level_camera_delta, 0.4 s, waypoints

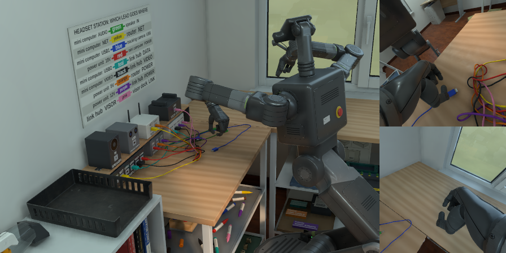R 404 641 2174, -40 91 8, 20 0 98, 6, tips 18 32 107, 18 63 107, 7 44 74, -10 40 66, -21 39 59. L 75 826 1884, -14 98 -12, -62 0 78, 6, tips 18 -32 106, 18 -63 108, 7 -43 74, -10 -40 66, -21 -39 59. Base. Camera 907, -2 38 92, 100 6 0

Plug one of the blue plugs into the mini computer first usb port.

R500500500500500500499t500500500i500500500m500500500r500500500l501500500 L525537530501497499501t500501500i500499499m500500500r500500500l501500500 B500500500
